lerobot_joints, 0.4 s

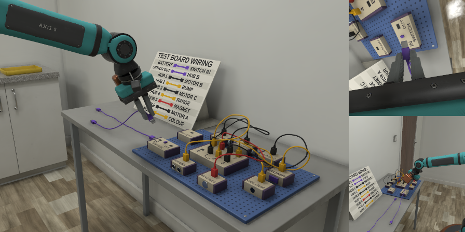R joints 35 -8 116 -1 49 -85, 542 -341 903, 31 -23 -92, -71 59 -39, 14. Camera -285 -760 1199, 88 35 -31, 37 -93 0
{"j1.pos": 35.1, "j2.pos": -7.7, "j3.pos": 115.5, "j4.pos": -0.8, "j5.pos": 49.2, "j6.pos": -84.9, "grip.pos": 12}

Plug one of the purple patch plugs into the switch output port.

{"j1.pos": 47.9, "j2.pos": -9.2, "j3.pos": 119.5, "j4.pos": 26.0, "j5.pos": 40.0, "j6.pos": -102.0, "grip.pos": 0}
